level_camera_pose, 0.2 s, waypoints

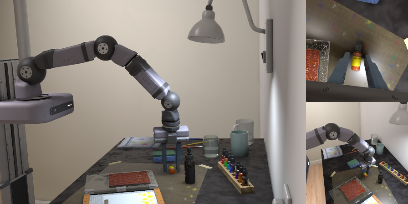R 47 505 1594, -2 98 20, 100 1 7, 39. Camera 524, -1 15 99, 100 5 0
R512626649498598520600501507039

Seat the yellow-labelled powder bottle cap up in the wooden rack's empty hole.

R512626650498600504600502506038
